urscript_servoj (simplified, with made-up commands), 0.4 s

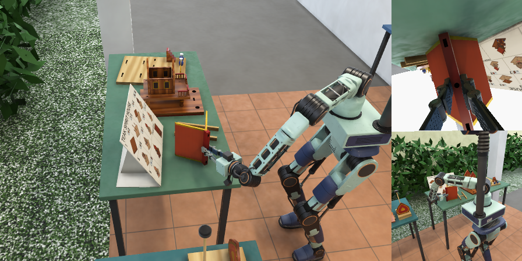R joints -38 80 -16 72 -68 71 -32, 648 18 841, 43 -88 -21, 90 44 1, 17. Torso joints 375. Base. Camera 914 1163 1903, -14 -76 -63, -99 15 4
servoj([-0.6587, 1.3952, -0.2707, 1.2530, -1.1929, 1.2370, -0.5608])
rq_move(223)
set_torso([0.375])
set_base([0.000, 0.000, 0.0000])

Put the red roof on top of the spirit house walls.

servoj([-0.6380, 1.2612, -0.2579, 1.2799, -1.1214, 1.2311, -0.4903])
rq_move(255)
